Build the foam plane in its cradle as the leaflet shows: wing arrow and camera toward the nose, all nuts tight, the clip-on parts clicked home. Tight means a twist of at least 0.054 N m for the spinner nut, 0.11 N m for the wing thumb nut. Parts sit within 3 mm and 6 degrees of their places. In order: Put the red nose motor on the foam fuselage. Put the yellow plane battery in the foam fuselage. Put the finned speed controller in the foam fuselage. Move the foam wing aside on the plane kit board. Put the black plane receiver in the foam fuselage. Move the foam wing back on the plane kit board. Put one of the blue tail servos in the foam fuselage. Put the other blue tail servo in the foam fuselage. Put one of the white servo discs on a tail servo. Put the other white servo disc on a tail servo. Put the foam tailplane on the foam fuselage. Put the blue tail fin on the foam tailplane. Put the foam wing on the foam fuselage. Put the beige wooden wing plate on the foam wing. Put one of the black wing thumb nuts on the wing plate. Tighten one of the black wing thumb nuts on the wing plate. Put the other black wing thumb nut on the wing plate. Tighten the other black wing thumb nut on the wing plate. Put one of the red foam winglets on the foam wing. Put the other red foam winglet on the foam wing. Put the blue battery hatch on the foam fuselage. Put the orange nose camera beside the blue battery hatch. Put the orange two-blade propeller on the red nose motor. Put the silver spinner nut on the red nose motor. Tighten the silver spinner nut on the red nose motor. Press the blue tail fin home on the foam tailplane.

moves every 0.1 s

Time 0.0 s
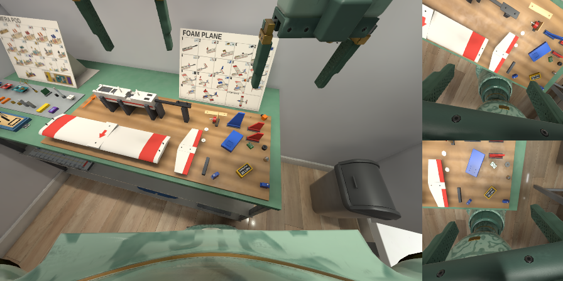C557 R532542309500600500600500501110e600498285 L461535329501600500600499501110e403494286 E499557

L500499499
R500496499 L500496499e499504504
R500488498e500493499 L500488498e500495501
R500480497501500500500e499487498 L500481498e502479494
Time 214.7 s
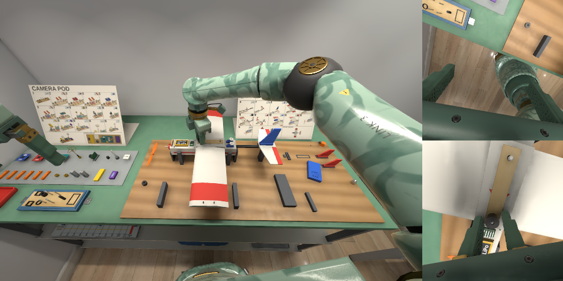C546 R487609353501600501545500411028e543530314 L402563292501600500599499514110e362524234 E492546

hold
hold
R500500500500494500500
R500500500500483500500
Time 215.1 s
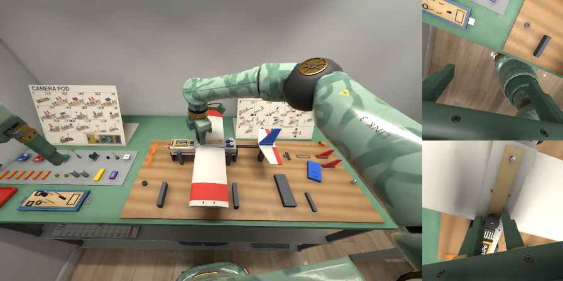C546 R487609353501600500548500412027e544531315 L402563292501600500599499514110e362524234 E492546

R500499499500468500500
R500499499500454500500
R500499500500445499500
R500500500500443499500
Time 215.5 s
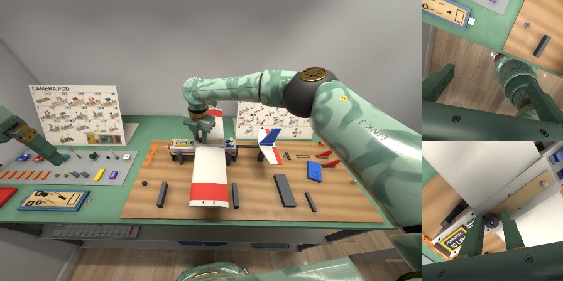C546 R487609353501600500594499466027e545535315 L402563292501600500599499514110e362524234 E492546

R500500500500443500500e503510501
R500500499500442500500
R500499499500442500500
R500499499500442500500
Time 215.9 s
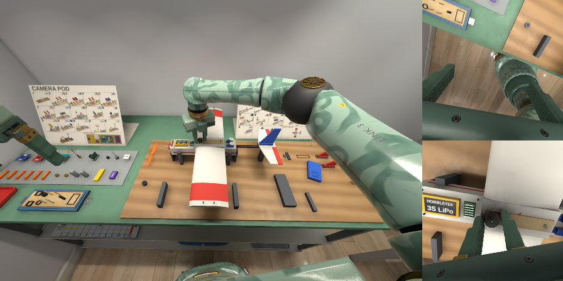C546 R487609353501600500588499548027e547540316 L402563292501600500599499514110e362524234 E492546

R500500500500443500500
R500500500500443500500
R500500500500443500500
R500499500500443500500e502507499
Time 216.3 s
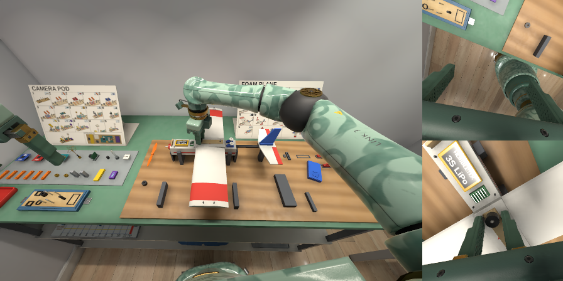C546 R487609353501600500523500597027e547545315 L402563292501600500599499514110e362524234 E492546

R500499500501443500500
R501500499501442500500
R501500499500443500500
R500499500500443500500
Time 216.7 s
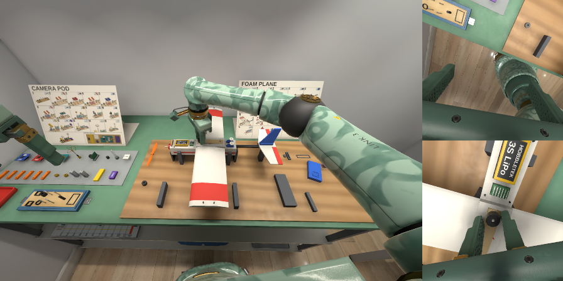C546 R487608353501600500443501582027e548549315 L402562292501600500599499514110e362524234 E492546

R499499500501442500500
R500500499501442500500
R501500500501442500500
R501500500500443500500e499506499
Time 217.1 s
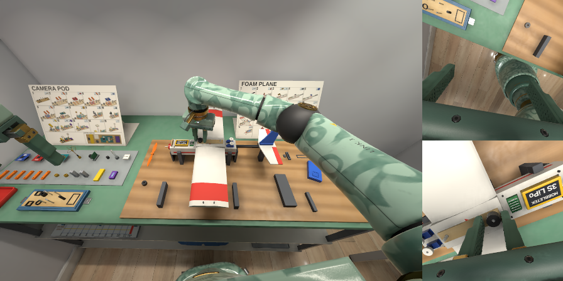C546 R487608353501600500401501511027e548554315 L402562292501600500599499514110e362524234 E492546

R500499499500443500500
R500499499501443500500
R500500500501442500500
R500499500501442500500
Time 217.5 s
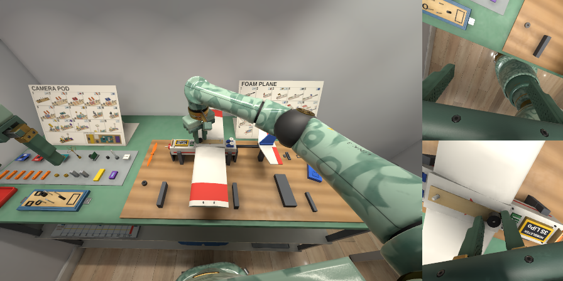C546 R487608353501600500426501433027e547557314 L402562292501600500599499514110e362524234 E492546

R500499499500449500500
R500499500500460500500
R500500500500475500500
R500500499500489500500
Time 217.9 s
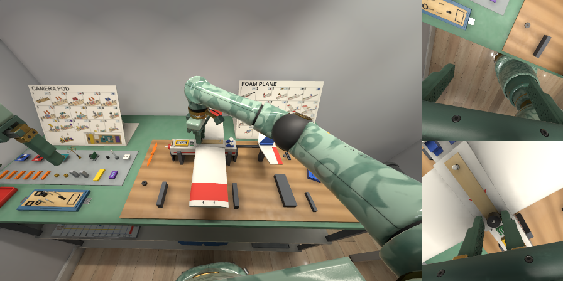C546 R487608353501600500468500405027e546559313 L402562292501600500599499514110e362524233 E492546

hold
hold
hold
R500499500500500500487
hold
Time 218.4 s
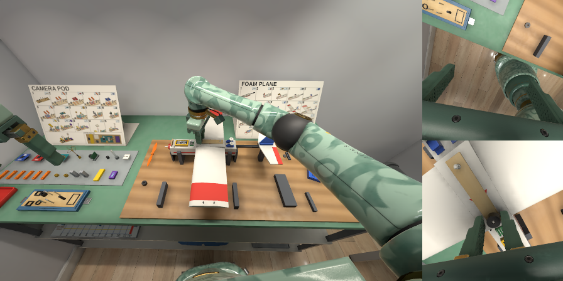C546 R487608353501600500469500405018e546559313 L402562292501600500599499514110e362524234 E492546

hold
hold
R501500500501507500500
R500500500501518500494
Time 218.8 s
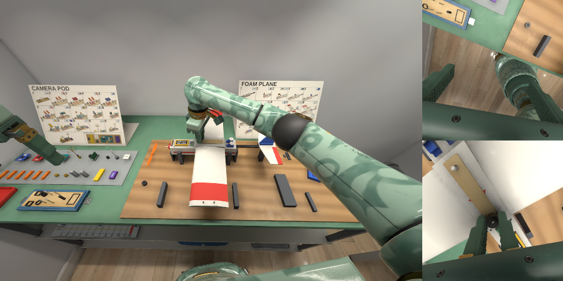C546 R487608353501600500462501407018e547559313 L402562292501600500599499514110e362524234 E492546

R500500500500532500500
R500500500500546500500
R500500500500554500500
R501500500500557500500e502489503
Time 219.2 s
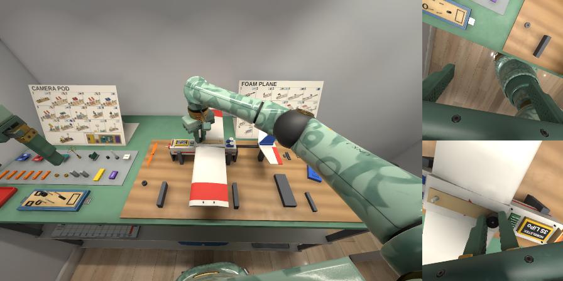C546 R487608353501600500412501452018e547557314 L402562292501600500599499514110e362524234 E492546

R501500500500558500500
R501500500500558500500
R501500500500557500500
R501500500500557500500
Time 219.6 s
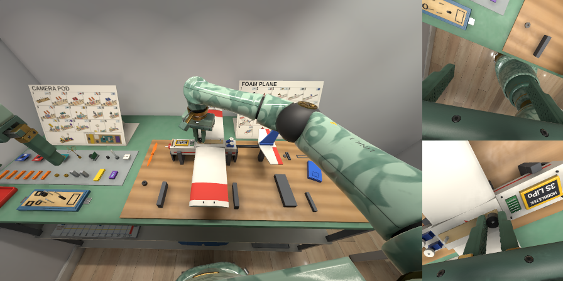C546 R487608353501600500406501533018e548553315 L402563292501600500599499514110e362524234 E492546

R501500500500558500500
R502500500500558500500
R502500500500557500500
R502500500500557500500e501488501
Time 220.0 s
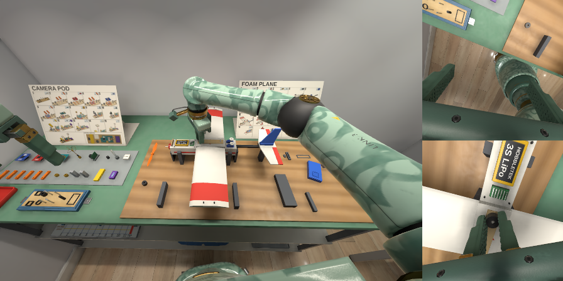C546 R487608353501600500463500593018e548549315 L402563292501600500599499514110e362524234 E492546

R502500500500558500500
R502501500500558500500
R502501500500558500500
R502501499500557500500
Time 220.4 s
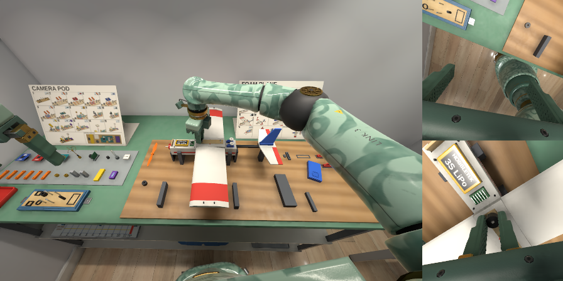C546 R487608353501600501545499589018e547545316 L402563292501600500599499514110e362524234 E492546

R502501499500558500500
R502501499500558500500e498487500
R502501499499558500500
R502501499499557500500
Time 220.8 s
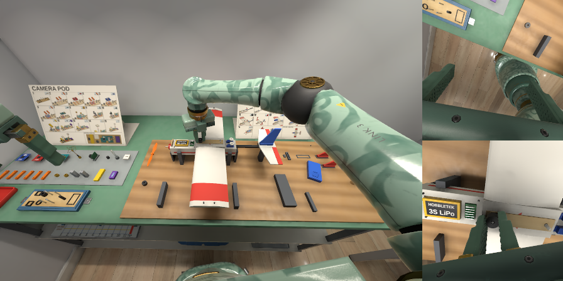C546 R487609353501600500597499525018e546540316 L402563292501600500599499514110e362524234 E492546

R502501498500557500500
R501501498500557500500
R501501499499557500500e495487498
R501502499499557500500
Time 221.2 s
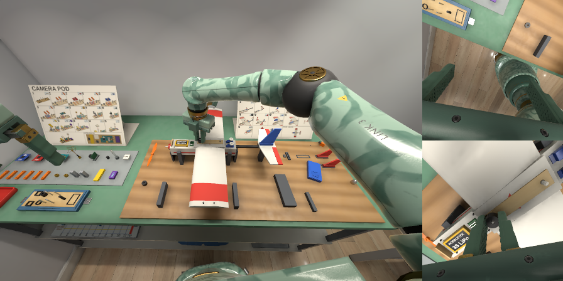C546 R487609353501600500583499445018e545535315 L402563292501600500599499514110e362524234 E492546

R501501499500552500500
R501502499500540500500
R501502499500525500500
R500502499500511500500
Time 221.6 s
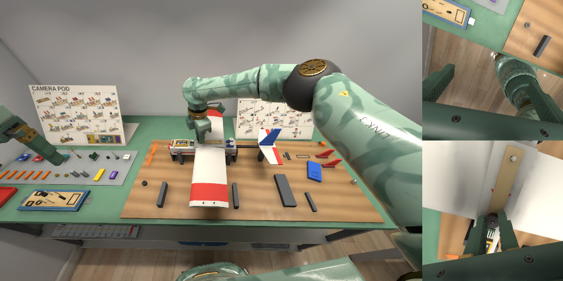C546 R487608353501600500546500411018e544531315 L402563292501600500599499514110e362524234 E492546

R500502499500503500500
hold
hold
R500502499500499500510
R500502499500499500509
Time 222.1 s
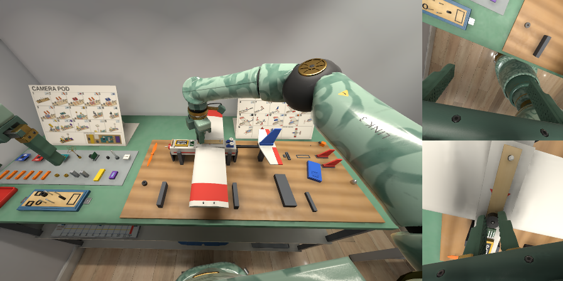C546 R487609353501600500545500411020e543531315 L402563292501600500599499514110e362524234 E492546

hold
R500499500
R500499500500497500500
R500499500500487500500
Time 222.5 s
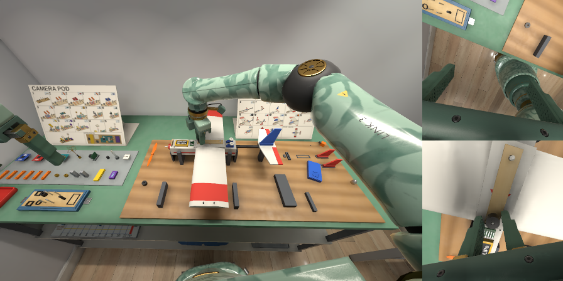C546 R487609353501600500547500412027e543532315 L402563292501600500599499514110e362524234 E492546

R500500499500474500500
R501499499500459500500
R501499500500449500500e504508501
R500500500500444500500
